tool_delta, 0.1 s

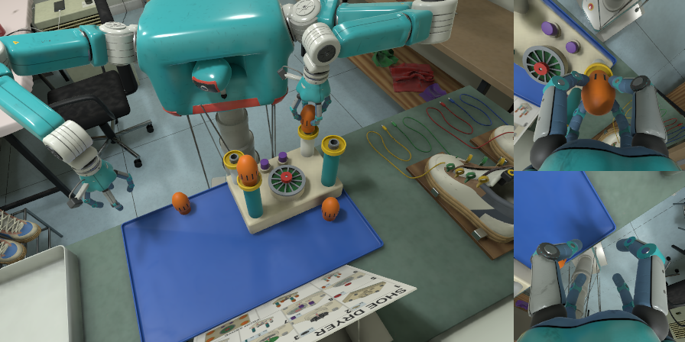R -439 667 447, 0 100 0, -55 1 84, 66, tips 0 -40 123, 40 0 123, 0 40 123, -39 0 123. L 88 608 645, -7 100 4, -30 -6 95, 41, tips 0 26 122, 28 0 122, 0 -29 122, -27 0 122. Base. Camera 1631, -7 80 60, 100 9 0

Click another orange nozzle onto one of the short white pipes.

R500500500500500500501t500500500i500500500m500500500r500500500 L500500504500500500485t500474486i464500479m500537478r537500477 B500500500
